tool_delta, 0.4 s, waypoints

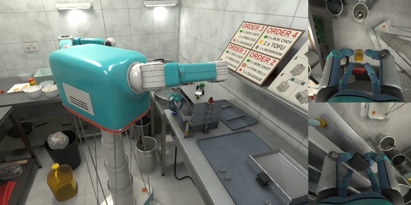R 125 623 947, 5 100 0, -24 1 97, 39, tips 0 -28 122, 21 0 122, 0 25 122, -24 0 123. L -308 472 1215, 0 100 0, 93 0 -37, 40, tips 0 26 123, 26 0 123, 0 -27 123, -27 0 123. Base. Camera 746, -1 52 86, 100 2 0

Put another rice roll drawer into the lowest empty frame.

R508499473500499500515t500492501i511500501m500509501r490500500 L500500500500500500499t500500500i501500500m500500500r500500500 B500500500
